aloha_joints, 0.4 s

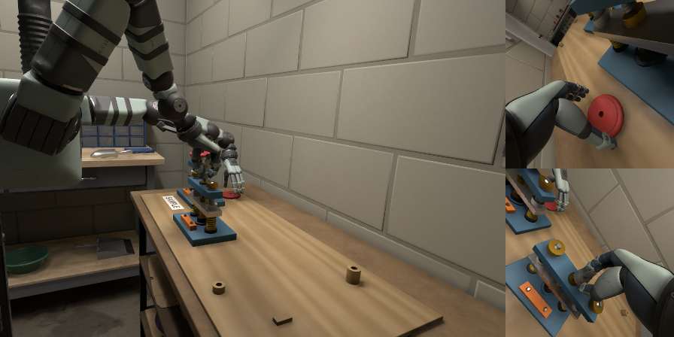R joints 156 15 38 137 35 8 7, 424 -109 171, 0 -1 -100, 99 14 0, 15, tips 11 26 104, 19 56 105, 6 51 104, -9 37 46. L joints 96 16 37 36 7 -68 -106, 629 172 43, 0 1 -100, 0 100 1, 81, tips 13 13 102, 17 -92 103, 4 -92 104, -11 -93 101. Torso joints 737. Base. Camera 145 -887 353, 47 86 -19, 88 -47 6
[1.677, 0.285, 0.652, 0.634, 0.121, -1.185, -1.847, 1.00, 0.013, 0.013, 0.102, 0.017, -0.092, 0.103, 0.004, -0.092, 0.104, -0.011, -0.093, 0.101, 2.730, 0.270, 0.655, 2.383, 0.617, 0.138, 0.115, 0.19, 0.011, 0.026, 0.104, 0.019, 0.056, 0.105, 0.006, 0.051, 0.104, -0.009, 0.037, 0.046, 0.737, 0.000, 0.000, 0.000]

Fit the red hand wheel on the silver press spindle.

[1.629, 0.280, 0.662, 0.590, 0.098, -1.192, -1.850, 1.00, 0.013, 0.010, 0.104, 0.017, -0.087, 0.105, 0.004, -0.086, 0.105, -0.010, -0.088, 0.102, 2.738, 0.269, 0.662, 2.382, 0.614, 0.126, 0.121, 0.22, 0.010, 0.024, 0.104, 0.019, 0.057, 0.104, 0.006, 0.052, 0.104, -0.009, 0.037, 0.046, 0.737, 0.000, 0.000, 0.000]
